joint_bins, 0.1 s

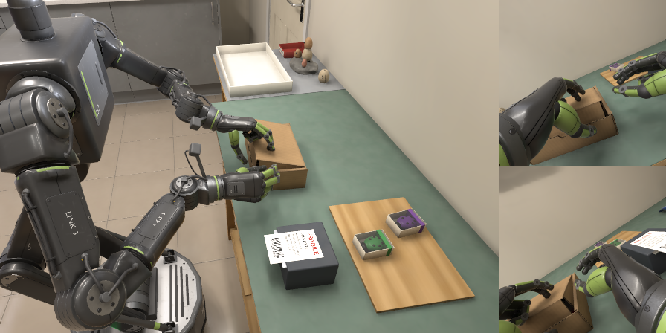R joints 16 47 -54 122 -45 -52 156, 486 -134 958, 70 66 -27, 71 -66 23, 16, tips 15 31 124, 24 62 125, 6 62 125, -10 40 66, -21 39 60. L joints 44 24 -73 118 -9 -73 86, 478 -38 941, 42 -35 -84, -89 2 -45, 68, tips 15 -4 124, 23 -91 126, 6 -81 125, -10 -40 66, -21 -39 60. Torso joints 447. Base. Camera 323 -775 1516, 14 76 -64, 98 -18 0

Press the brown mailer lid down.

126 120 124 123 118 122 129 43 128 128 128 128 128 128 128 128 128 128 128 128 128 128 128 128 129 127 129 124 131 128 191 128 128 128 128 128 128 128 127 128 128 128 128 128 128 128 129 128 128 128
